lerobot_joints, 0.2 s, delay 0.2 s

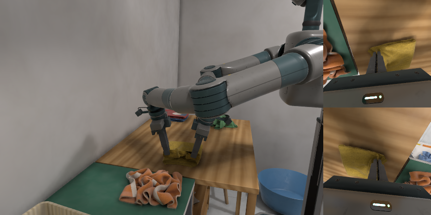R joints 74 -19 -101 81 -116 94 99, 477 219 809, 25 -16 -96, -4 98 -18, 4. L joints 71 41 -85 89 -90 83 -130, 594 231 810, -20 -17 -97, 9 -98 15, 4. Torso joints 713. Base. Camera 335 1186 1254, 28 -93 -24, -96 -29 1
{"right_j1.pos": 74.0, "right_j2.pos": -18.7, "right_j3.pos": -101.3, "right_j4.pos": 81.1, "right_j5.pos": -116.3, "right_j6.pos": 94.3, "right_j7.pos": 99.1, "right_grip.pos": 3, "left_j1.pos": 70.6, "left_j2.pos": 41.2, "left_j3.pos": -84.8, "left_j4.pos": 88.8, "left_j5.pos": -89.6, "left_j6.pos": 82.9, "left_j7.pos": -129.7, "left_grip.pos": 3, "t1.pos": 713.3, "forward.pos": 0.0, "left.pos": 0.0, "turn_left.pos": 0.0}

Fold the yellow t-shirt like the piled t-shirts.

{"right_j1.pos": 73.4, "right_j2.pos": -21.0, "right_j3.pos": -102.2, "right_j4.pos": 76.5, "right_j5.pos": -115.3, "right_j6.pos": 94.9, "right_j7.pos": 96.7, "right_grip.pos": 2, "left_j1.pos": 69.2, "left_j2.pos": 41.9, "left_j3.pos": -84.0, "left_j4.pos": 87.5, "left_j5.pos": -88.4, "left_j6.pos": 81.3, "left_j7.pos": -132.5, "left_grip.pos": 1, "t1.pos": 713.3, "forward.pos": 0.0, "left.pos": 0.0, "turn_left.pos": 0.0}
